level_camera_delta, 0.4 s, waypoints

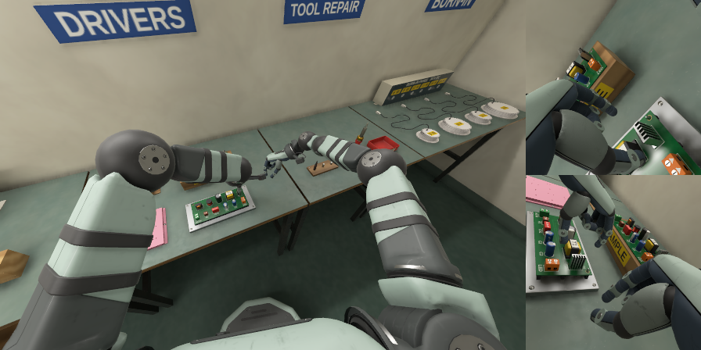R 26 544 474, -25 90 -36, -93 -12 35, 4, tips 13 27 104, 13 51 106, 6 37 62, -9 34 55. L -104 561 431, 0 100 0, 39 0 -92, 31, tips 12 -9 105, 12 -71 105, 5 -36 59, -8 -34 52. Base. Camera 651, 0 76 65, 100 0 0

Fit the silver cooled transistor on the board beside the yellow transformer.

R500500500500500500501t500500500i500500500m500499500r500500500 L446436454500500500501t500501500i500501500m500500503r500500503 B500500500
